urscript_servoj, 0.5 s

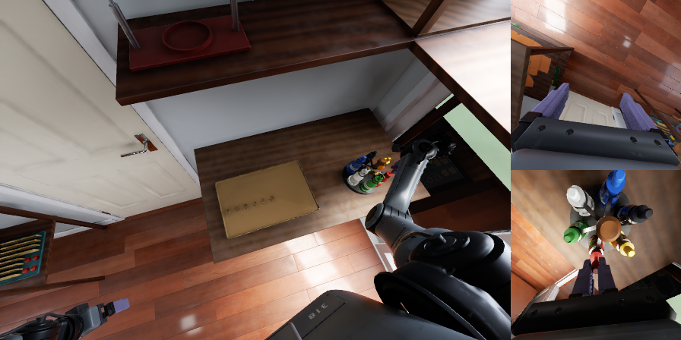R joints 5 24 65 74 32 -100 33, 178 -746 191, 0 1 -100, 75 -67 0, 14. L joints 11 85 -35 119 -71 -16 119, 301 438 252, 0 0 -100, 0 100 0, 94. Torso joints 772. Base. Head -31 66. Camera 211 -31 942, 35 -22 -91, -52 -85 0
servoj([0.0880, 0.4147, 1.1368, 1.2961, 0.5636, -1.7418, 0.5688]) # right
rq_move(218) # right
servoj([0.1904, 1.4790, -0.6087, 2.0851, -1.2452, -0.2807, 2.0745]) # left
rq_move(0) # left
set_torso([0.772])
set_base([0.000, 0.000, 0.0000])
set_head([-0.5483, 1.1442])

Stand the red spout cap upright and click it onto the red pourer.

servoj([0.0938, 0.4112, 1.1415, 1.2843, 0.5609, -1.7254, 0.5652]) # right
rq_move(255) # right
set_base([0.000, 0.000, -0.0001])
set_head([-0.5460, 1.1442])
